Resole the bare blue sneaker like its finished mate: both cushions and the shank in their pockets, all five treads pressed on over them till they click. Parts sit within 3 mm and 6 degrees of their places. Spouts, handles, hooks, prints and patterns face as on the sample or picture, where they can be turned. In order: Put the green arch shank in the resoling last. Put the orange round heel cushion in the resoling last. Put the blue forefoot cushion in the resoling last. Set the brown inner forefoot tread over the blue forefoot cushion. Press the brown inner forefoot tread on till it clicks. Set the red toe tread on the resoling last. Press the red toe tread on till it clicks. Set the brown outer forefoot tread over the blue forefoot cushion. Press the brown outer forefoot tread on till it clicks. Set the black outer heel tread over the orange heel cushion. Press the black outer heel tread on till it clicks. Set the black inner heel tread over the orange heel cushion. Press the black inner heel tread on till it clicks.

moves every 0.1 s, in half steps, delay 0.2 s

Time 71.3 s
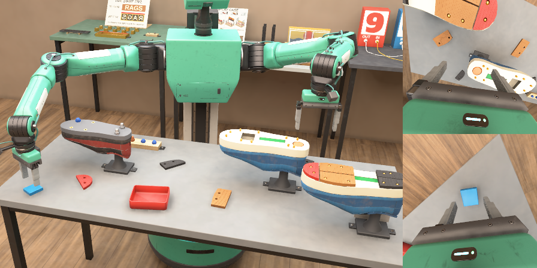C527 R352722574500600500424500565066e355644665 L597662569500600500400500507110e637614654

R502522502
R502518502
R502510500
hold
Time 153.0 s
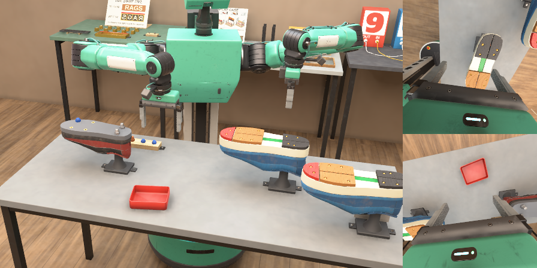C527 R469664570500600500402500521110e397620628 L580652604500600500478500402110e646610669

done
